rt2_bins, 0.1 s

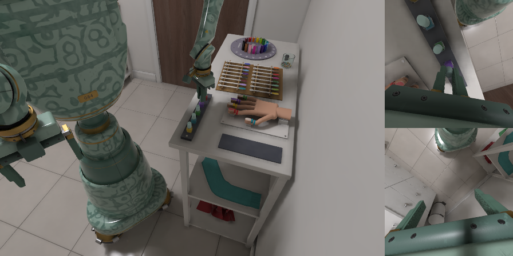R 379 -155 1059, 0 0 -100, 0 100 0, 110. L 192 411 862, 0 1 -100, -100 4 0, 15. Base. Camera 800 -73 1486, -56 40 -72, 59 81 0

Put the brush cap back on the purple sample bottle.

0 128 128 128 128 128 128 0 128 128 128 128 128 85 240 128 128 128
